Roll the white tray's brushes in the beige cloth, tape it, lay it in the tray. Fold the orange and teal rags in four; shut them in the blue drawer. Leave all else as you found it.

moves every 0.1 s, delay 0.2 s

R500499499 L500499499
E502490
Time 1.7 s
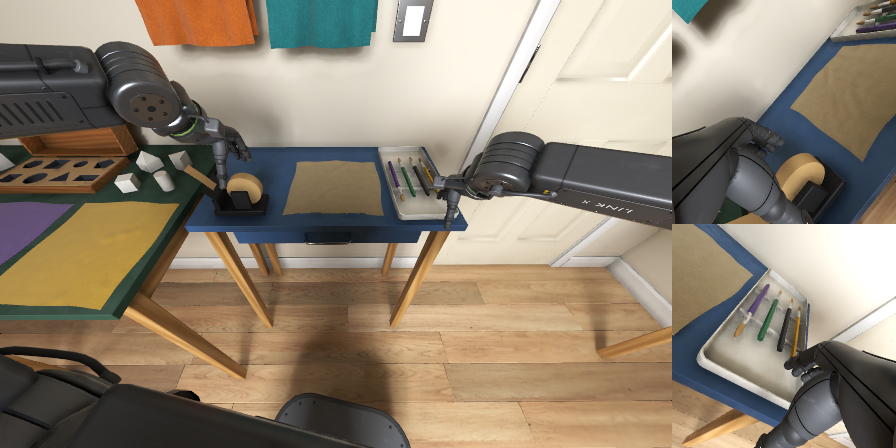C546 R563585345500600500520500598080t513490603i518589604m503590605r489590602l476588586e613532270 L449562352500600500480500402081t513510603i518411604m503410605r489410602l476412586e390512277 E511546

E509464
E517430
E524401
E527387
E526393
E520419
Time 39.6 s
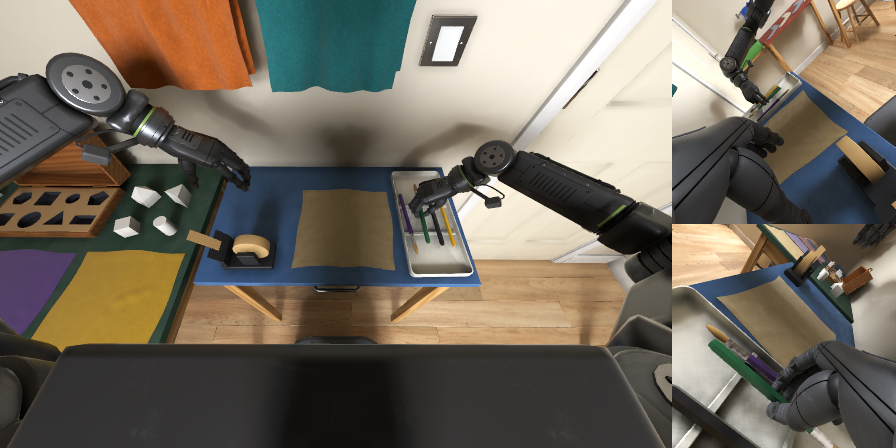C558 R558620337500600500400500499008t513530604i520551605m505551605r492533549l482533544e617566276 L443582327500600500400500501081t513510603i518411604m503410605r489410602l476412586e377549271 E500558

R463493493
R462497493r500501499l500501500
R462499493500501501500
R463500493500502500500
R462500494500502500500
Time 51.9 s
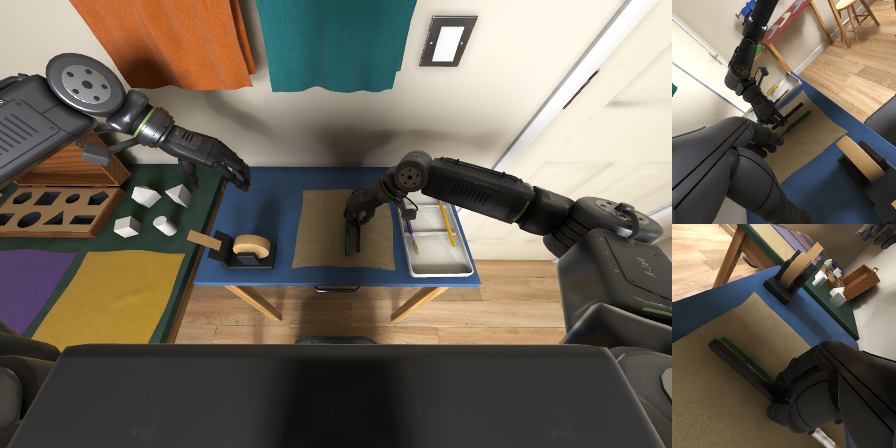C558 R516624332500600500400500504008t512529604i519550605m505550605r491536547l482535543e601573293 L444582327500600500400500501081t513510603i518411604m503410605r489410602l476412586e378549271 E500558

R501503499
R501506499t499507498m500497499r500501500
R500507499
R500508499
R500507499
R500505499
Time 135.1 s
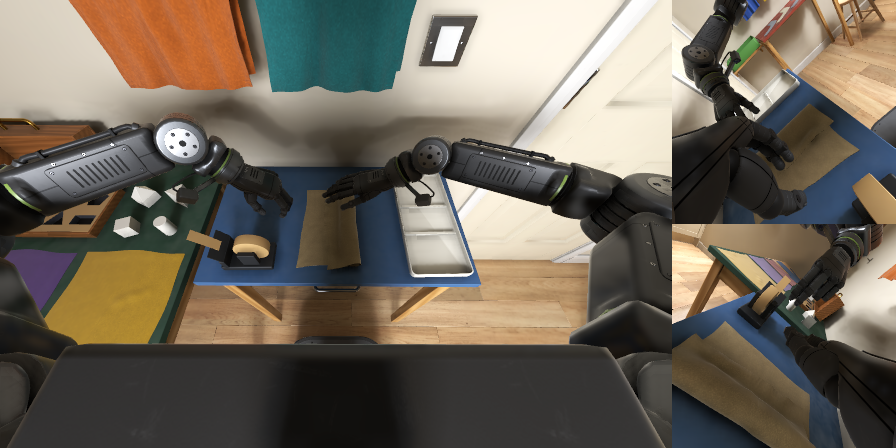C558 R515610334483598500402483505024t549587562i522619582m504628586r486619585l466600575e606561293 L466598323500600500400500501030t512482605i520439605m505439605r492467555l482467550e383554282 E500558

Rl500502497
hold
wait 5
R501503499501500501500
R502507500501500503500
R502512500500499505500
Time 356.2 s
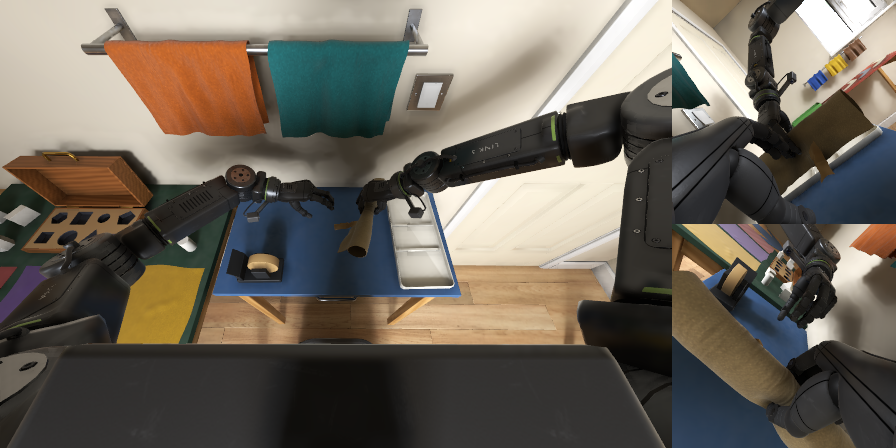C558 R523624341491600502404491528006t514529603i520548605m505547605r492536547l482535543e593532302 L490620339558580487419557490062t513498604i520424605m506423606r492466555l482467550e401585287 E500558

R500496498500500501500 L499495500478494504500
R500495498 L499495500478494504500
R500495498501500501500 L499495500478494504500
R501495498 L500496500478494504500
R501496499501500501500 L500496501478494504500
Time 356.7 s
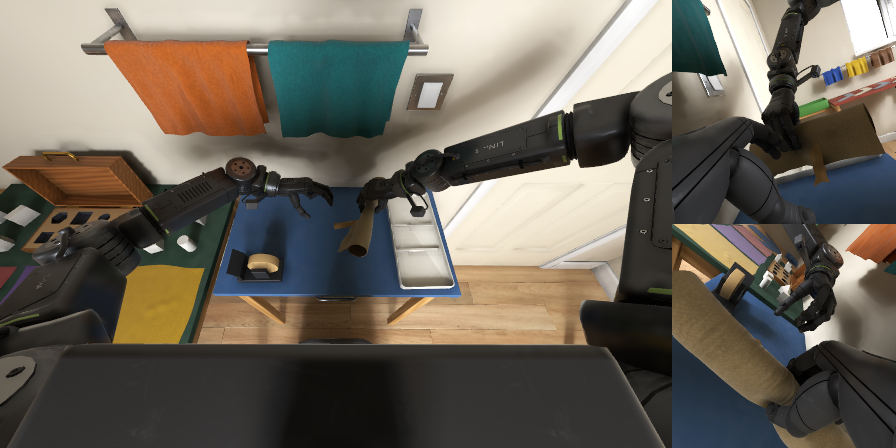C558 R523623340490599502404490528006t514529603i520548605m505547605r492536547l482535543e594531302 L489618339555577468417546467062t513498604i520424605m506423606r492466555l482467550e401582290 E500558

R501496499 L500496501479493504500e502491508
R500495498500500501500 L500495500479493504500e501490507
R500495498500500501500 L499494500479493504500
R500495498 L499494499479493505500
R500495498500500501500 L499494499479492505500
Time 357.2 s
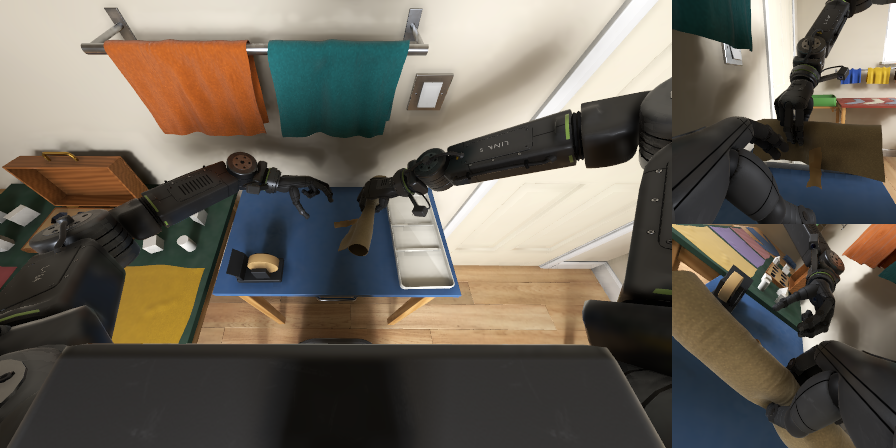C558 R523621340488599503405488528006t514529603i520548605m505547605r492536547l482535543e595531301 L489616339555567450419527447062t513498604i520424605m506423606r492466555l482467550e402578293 E500558

R500495498 L500494499479492506500
R501495498500500501500 L500495499479492506500
R501495498501500501500 L500495499480492506500
R501495498 L500495499480491506500
R500495498500500501500 L500494499480491506500e499487505
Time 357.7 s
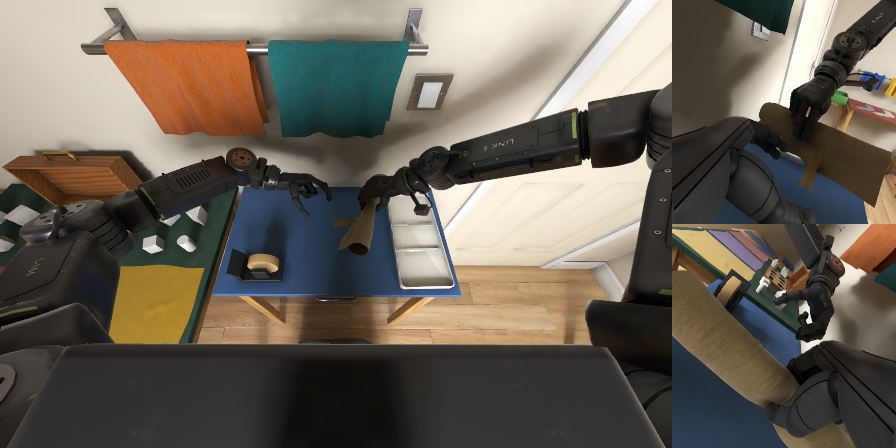C558 R523619340487599503405487527006t514529603i520548605m505547605r492536547l482535543e597531300 L489613339557553437425501434062t513498604i520424605m506423606r492466555l482467550e402574295 E500558

R500495498500500501500 L500495498480491506500
R500495499 L500495498480491506500
R500496499501500501500 L500495497480491506500
R500496499 L500495497480490507500
R500496498500500501500 L501495497481490507500
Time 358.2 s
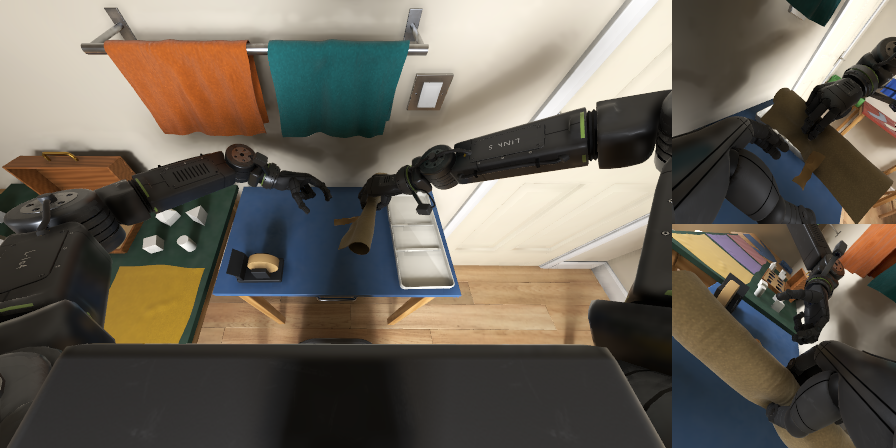C558 R523618340486599504405485527006t514529603i520548605m505547605r492536547l482535543e598530299 L489611339562538431436473428062t513498604i520424605m506423606r492466555l482467550e401569296 E500558

R500496498500500501500 L501496497481490507500
R500496498 L501496497483492506500
R500497498500500501500 L500497497485493505500
L500497498489495504500
R500498499 L500498498493496503500
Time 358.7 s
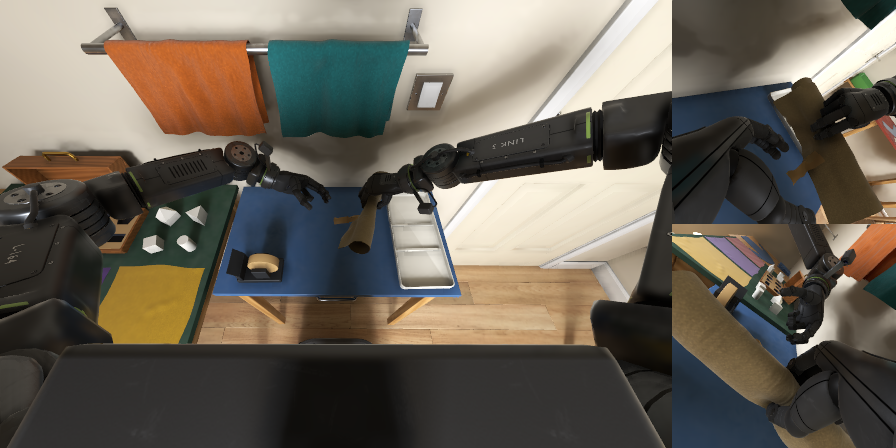C558 R523616339484599504405483527006t514529603i520548605m505547605r492536547l482535543e599530298 L489609338568525431450447431062t513498604i520424605m506423606r492466555l482467550e400565297 E500558

hold
hold
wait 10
L500499499497499500500
L500499499495498500500
L500499499492497501500e502497502
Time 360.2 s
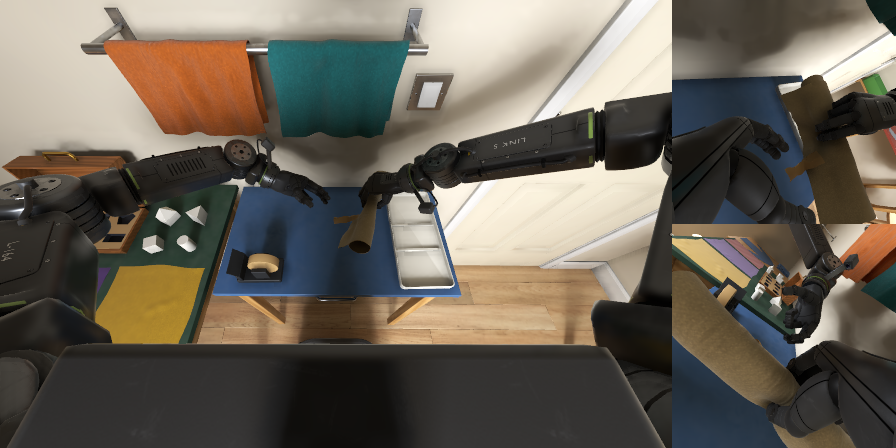C558 R523616339483599504405483527006t514529603i520548605m505547605r492536547l482535543e599530298 L490608338571521432455439434062t513498604i520424605m506423606r492466555l482467550e400564297 E500558

L500499498490496501500
L500498498488494502500
L500498498487494502500
L500497498487493502500
L500498498487493502500e500501500
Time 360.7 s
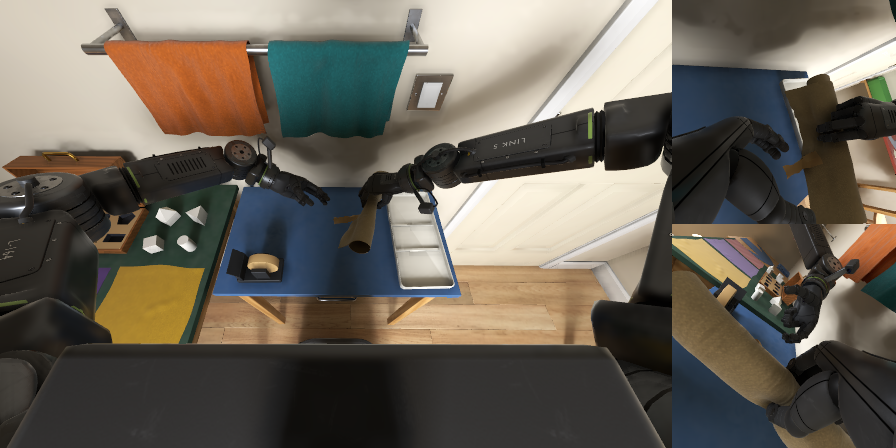C558 R523616339483599504405483527006t514529603i520548605m505547605r492536547l482535543e599530298 L490608337575512435461429442062t513498604i520424605m506423606r492466555l482467550e400563298 E500558

L500498498487493503500
L500498498487493503500
L500497498487493503500
L501497497487493503500
L501497497487493503500
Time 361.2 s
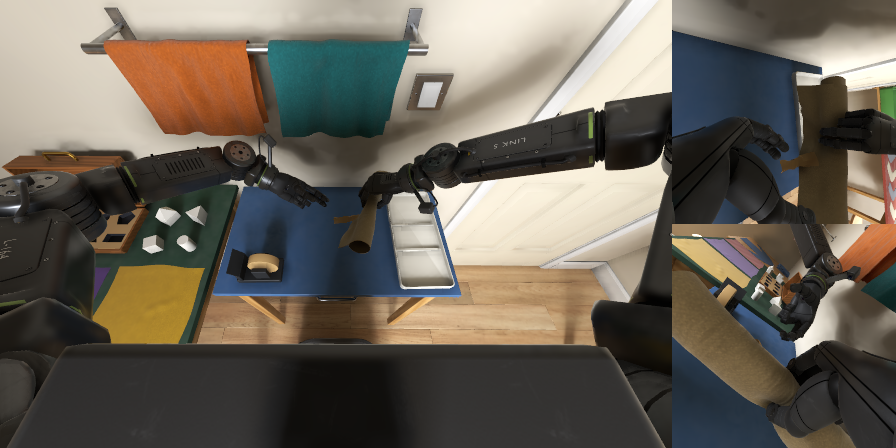C558 R523616339483599504405483527006t514529603i520548605m505547605r492536547l482535543e599530298 L490607337580504441469418452062t513498604i520424605m506423606r492466555l482467550e399562297 E500558

L501497497487493503500
L501497497487493504500e500500500
L502497496487493504500
L502497496487493505500
L503497496488493505500
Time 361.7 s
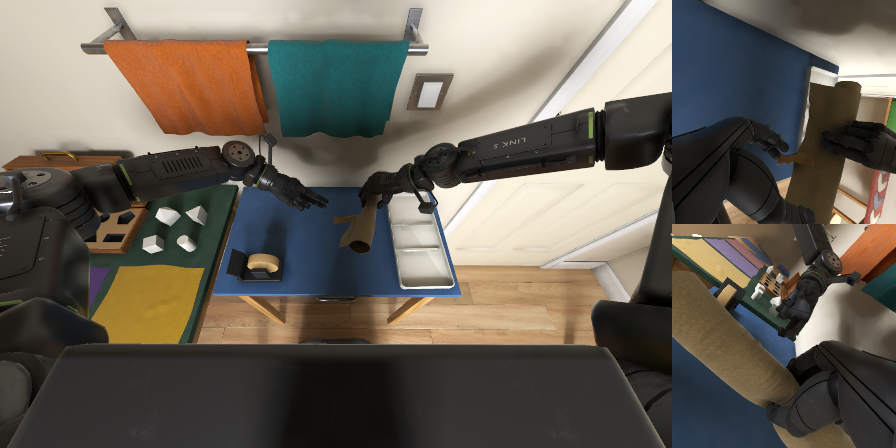C558 R523616339483599504405483527006t514529603i520548605m505547605r492536547l482535543e599530298 L490606337586497450477409466062t513498604i520424605m506423606r492466555l482467550e398561297 E500558

L503497496488493505500
L503497496488492506500
L504496496489492507500
L505496495489492508500
L506496495490493508500
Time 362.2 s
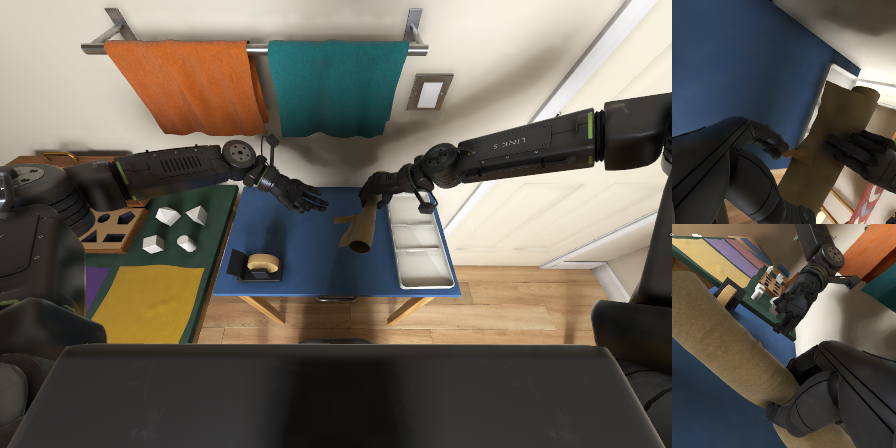C558 R523616339483599504405483527006t514529603i520548605m505547605r492536547l482535543e599530298 L492604336592496460488402482062t513498604i520424605m506423606r492466555l482467550e398558297 E500558

L507497494491493509500
L509497494493494511500
L511497494494494512500
L515497494497496513500
L519497494500497514500
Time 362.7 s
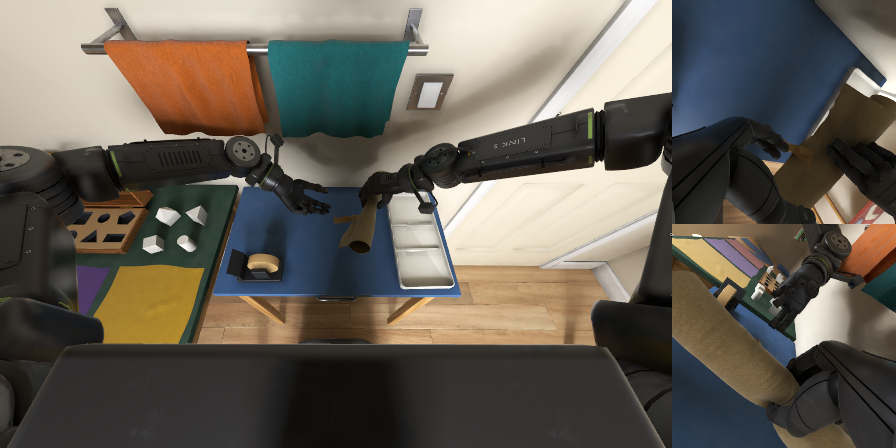C558 R523616339483599504405483527006t514529603i520548605m505547605r492536547l482535543e599530298 L495604334596504471503400495062t513498604i520424605m506423606r492466555l482467550e400551300 E500558

L524497493503499514500
L528497493504500514500
L532499492504501512500
R500499499501500502500 L534503491504501510500
R501499498502500506500 L530512491
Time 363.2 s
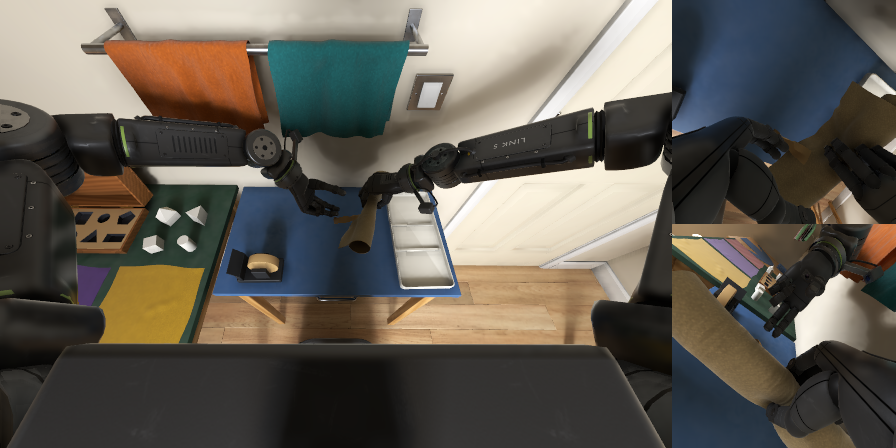C558 R523616339483599504405483527006t514529603i520548605m505547605r492536547l482535543e599530298 L504603332594524474523403494062t513498604i520424605m506423606r492466555l482467550e411539307 E500558

R501500498503500510500 L524521492
R501500498504500512500 L518522493499500497500
R501500499504500513500 L514518494498500494500
R501500499503500513500 L509512495498500491500
R502500499503500511500 L506507496498500491500
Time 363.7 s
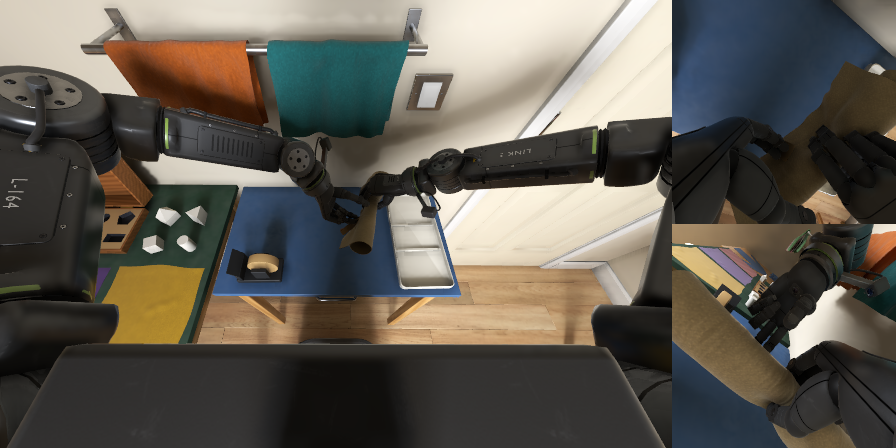C558 R523616339472596508408471526006t514529603i520548605m505547605r492536547l482535543e606541293 L516610329592529474528404492062t513498604i520424605m506423606r492466555l482467550e420542311 E500558

R502499498502500508500 L503504497498499492500
R501499499502500505500
L500501498499500497500
L499500499
hold
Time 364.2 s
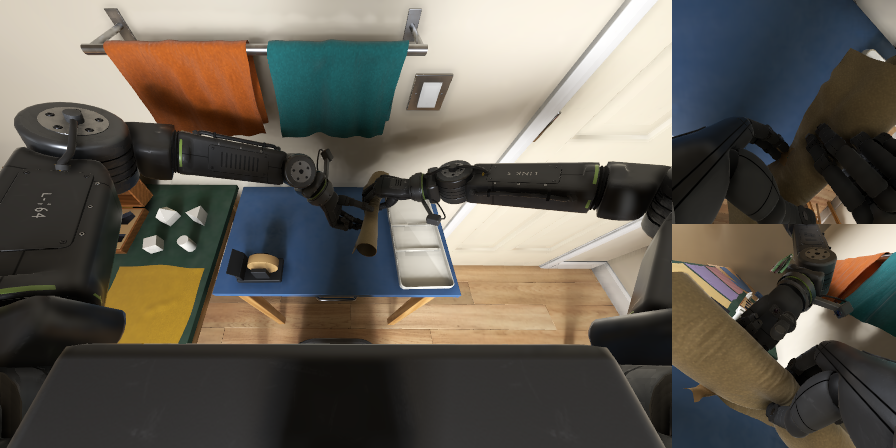C558 R523616339460591511413458525006t514529603i520548605m505547605r492536547l482535543e611551288 L518613328595518474518402495062t513498604i520424605m506424605r492466555l482467550e418549311 E500558

hold
hold
hold
hold
hold
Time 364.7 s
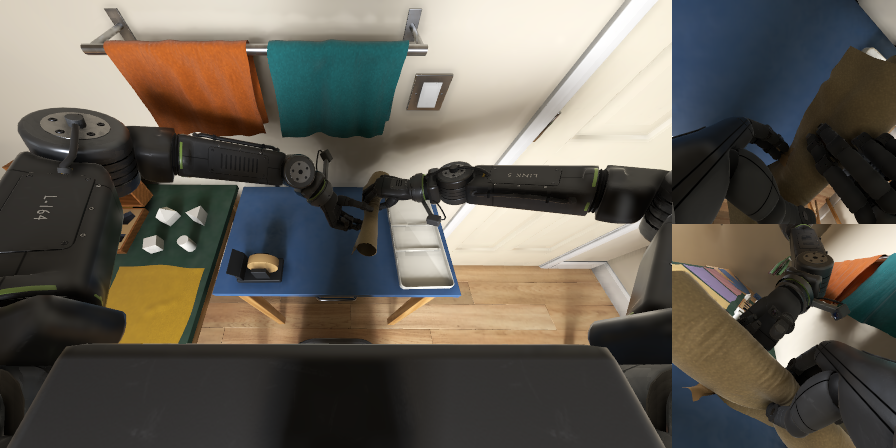C558 R523616339459591512413458525006t514529603i520548605m505547605r492536547l482535543e611551288 L518613328595517473517401496062t513498604i520424605m506424605r492466555l482467550e418549311 E500558

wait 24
R500499499500500501500 L500499498500500499500t500498500i500502500m500502500
R500499498501500503500 L501500498
R500500498502500506500 L502501498500500497500
R500500498502500508500 L503501498500500497500
R500500499502500509500 L503501497499500496500
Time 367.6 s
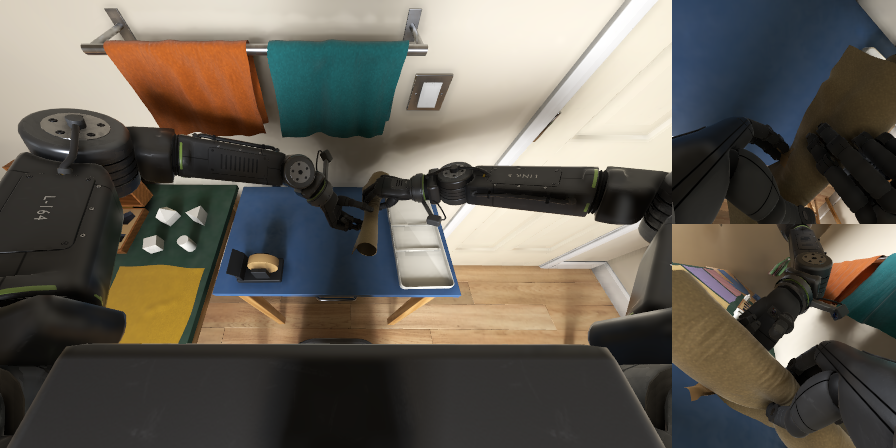C558 R523616339457590512414456525006t514529603i520548605m505547605r492536547l482535543e612553287 L518613328595516473516401496059t513497604i520425605m506425605r492466555l482467550e418550311 E500558

R501500499503500510500 L503501497499500495500
R501500499503500511500 L503501497498500494500
R501500499503500511500e503528486 L502501498499500494500
R500500498503500511500 L502501498499500494500
R501501498503500510500 L503501498499500494500
